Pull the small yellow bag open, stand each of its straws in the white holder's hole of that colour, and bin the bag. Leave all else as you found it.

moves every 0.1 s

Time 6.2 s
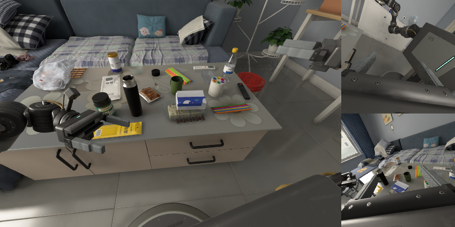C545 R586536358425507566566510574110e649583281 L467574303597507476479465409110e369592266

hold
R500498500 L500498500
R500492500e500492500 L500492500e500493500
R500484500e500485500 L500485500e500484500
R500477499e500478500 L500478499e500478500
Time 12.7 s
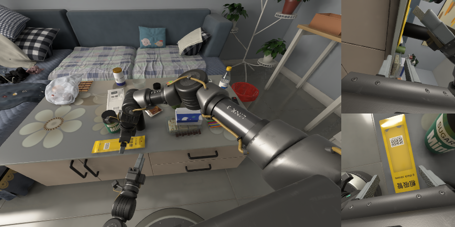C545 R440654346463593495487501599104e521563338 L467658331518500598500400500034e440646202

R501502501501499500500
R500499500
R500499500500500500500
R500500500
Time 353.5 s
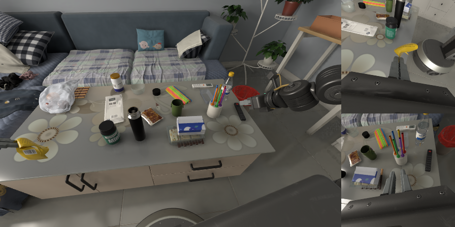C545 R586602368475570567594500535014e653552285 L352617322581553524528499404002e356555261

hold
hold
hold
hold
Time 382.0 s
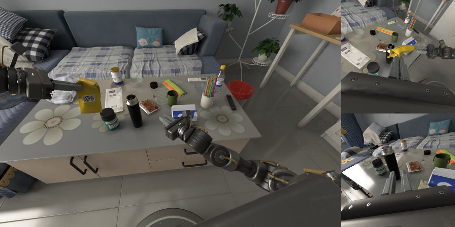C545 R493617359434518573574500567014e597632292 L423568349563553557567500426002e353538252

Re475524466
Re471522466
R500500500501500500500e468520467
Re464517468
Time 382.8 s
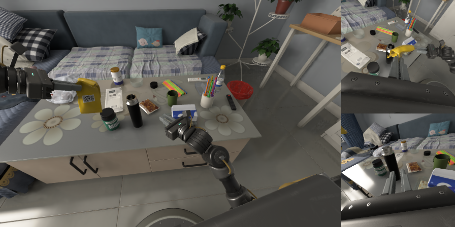C545 R493616359434517573574500567014e569646267 L423568349563553557567500426002e353538252

hold
hold
hold
R500500500
hold
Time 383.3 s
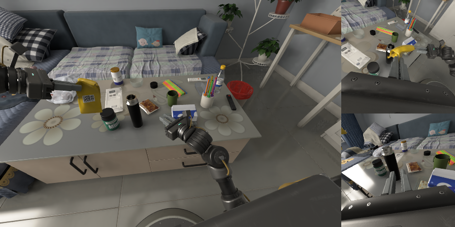C545 R493616359434517573574500567014e564647265 L423568349563553557567500426002e353538252

hold
hold
hold
hold
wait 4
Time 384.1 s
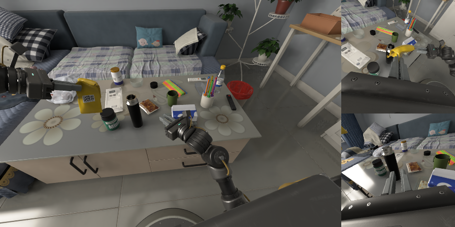C545 R493617359434517573574500567014e564647264 L423568349563553557567500426002e353538252

hold
hold
hold
hold
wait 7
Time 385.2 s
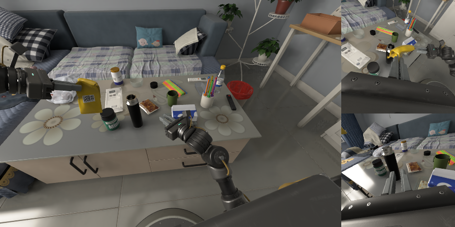C545 R493617359434517573574500567014e564647264 L423568349563553557567500426002e353538252

hold
hold
hold
hold
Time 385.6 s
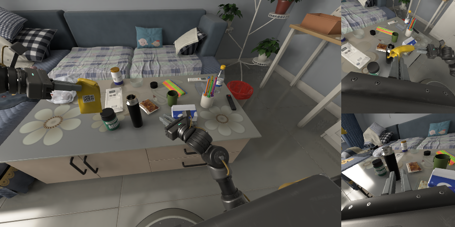C545 R493617359434517573574500567014e564647264 L423568349563553557567500426002e353538252

hold
hold
hold
hold
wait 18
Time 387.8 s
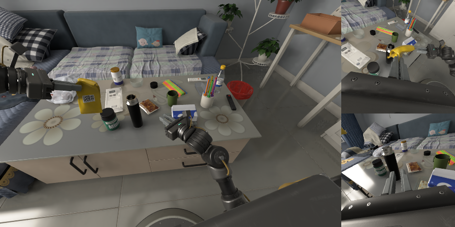C545 R493617359434517573574500567014e564647264 L423568349563553557567500426002e353538252

hold
hold
B500500498
B500500494
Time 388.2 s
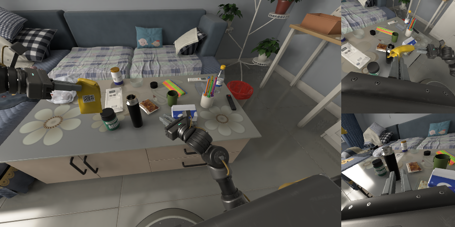C545 R493617359434517573574500567014e564647264 L423568349563553557567500426002e353538252

B500500487
B500500480
B500500474
R501500500 L501500500 B500500468
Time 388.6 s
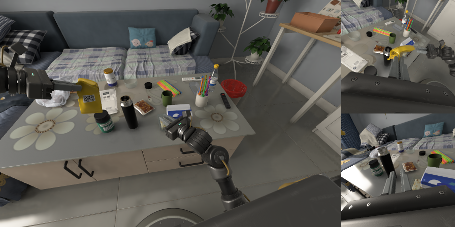C545 R493616359434517573574500567014e564647265 L423568349563553557567500426002e353538252

B500500462
L502500501 B500500456
R501500501 B500500451
B500500446
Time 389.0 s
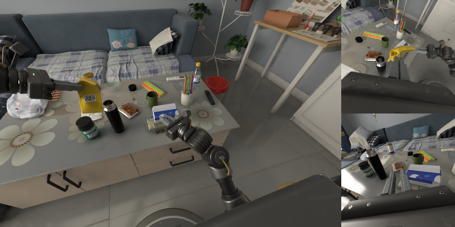C545 R493617359434517573574500567014e565647265 L424568349563553557567500426002e353538252

B500500441
B500500436
B500500432
B500500429
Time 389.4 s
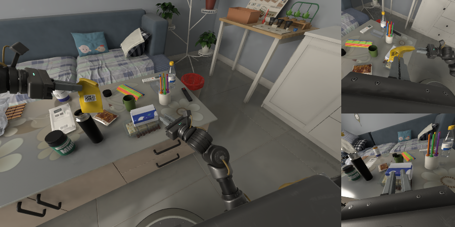C545 R493617359434517573574500567014e565647265 L424568349563553557567500426002e353538252

R501500499 B500500424
L501500500 B500500421
B500500418
B500500417
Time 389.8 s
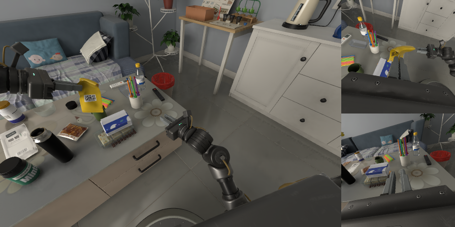C545 R493617359434517573574500567014e565647265 L424568349563553557567500426002e353538253

B500500415
B500500412
B500500413
B500500412
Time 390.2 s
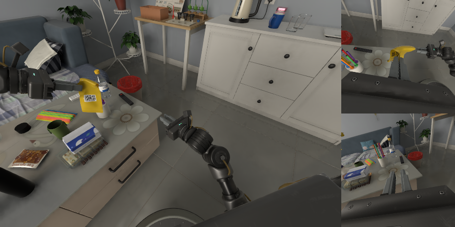C545 R493617359434517573574500567014e565647265 L424568349563553557567500426002e353538252

L501499500 B500500412
B500500413
B500500414
R500499500 B500500415
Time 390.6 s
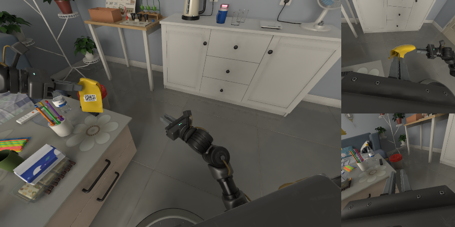C545 R493617359434517573574500567014e565647265 L424568349563553557567500426002e353538253

L500500500 B500500419
B500500421
B500500423
B500500426
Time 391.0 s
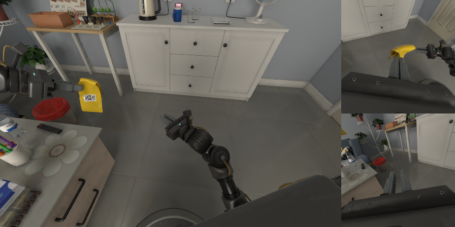C545 R493616359434517573574500567014e565647265 L424568349563553557567500426002e353538253

R500500500 B500500431
B500500435
B500500440
L499500499 B500500444
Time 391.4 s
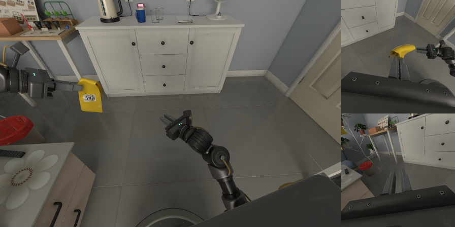C545 R493617359434517573574500567014e565647265 L424568349563553557567500426002e353538253

B500500449
R499500500 B500500454
B500500461
B500500466
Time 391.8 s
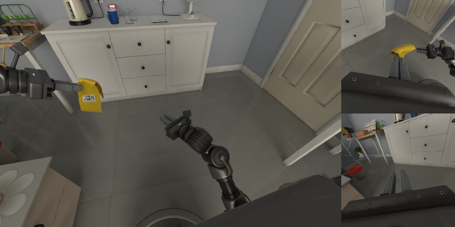C545 R493617359434517573574500567014e565647265 L424568349563553557567500426002e353538252

B500500472
B500500478
L499499500 B500500486
R499499499 L498499499 B500500492
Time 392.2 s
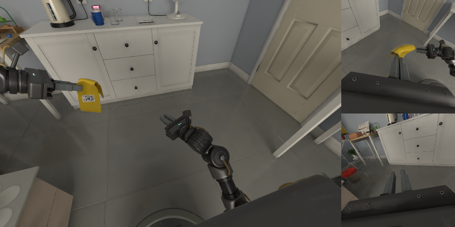C545 R493617359434517573574500567014e565647265 L424568349563553557567500426002e353538252

B501500497
R499500500 B507500499
B515500500
B525500501
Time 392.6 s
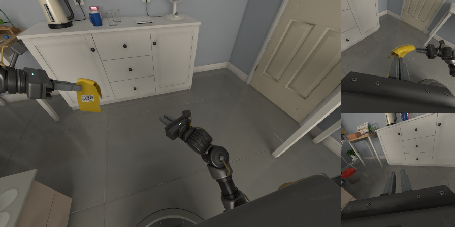C545 R493616359434517573574500567014e564647265 L423568349563553557567500426002e353538253

B534500501
B542500500
B549500500
B556500500
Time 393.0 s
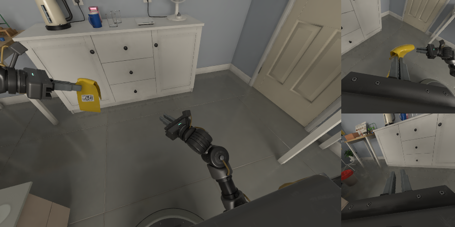C545 R493616359434517573574500567014e564647265 L423568349563553557567500426002e353538252

B561500500
B566500499
R500500500 B569500499
B571500500
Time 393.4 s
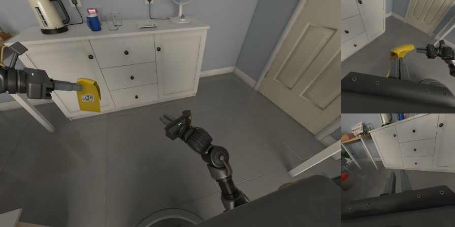C545 R493616359434517573574500567014e564647265 L423568349563553557567500426002e353538252

B572500500
B571500500
B569500500
B566500500
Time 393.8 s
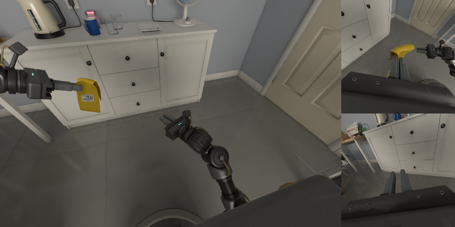C545 R493617359434517573574500567014e564647264 L423568349563553557567500426002e353538252

B563500499
B556500499
B551500500
B543500500
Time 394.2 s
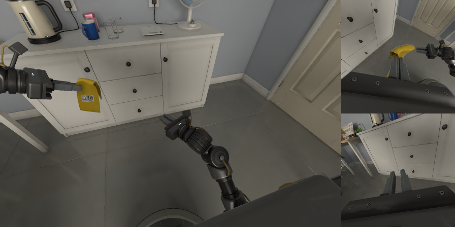C545 R493617359434517573574500567014e564647264 L423568349563553557567500426002e353538252

B535500500
B526500500
B517500500
B508500500
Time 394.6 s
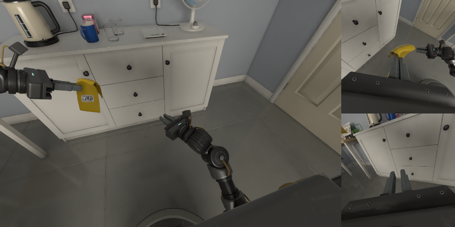C545 R493617359434518573574500567014e564647264 L423568349563553557567500426002e353538252

B504500503
B507500509
B515500518
B522500526
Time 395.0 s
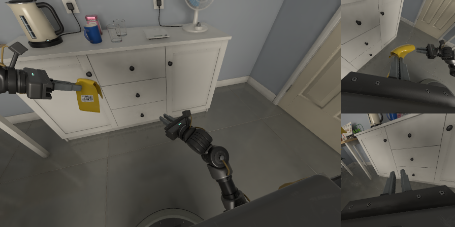C545 R492616359434517573574500567014e564647265 L423568349562553557567500426002e353538253

R499501501 L499502501 B528501534
R499500500 L499500499 B535501542
B541502548
B547502554
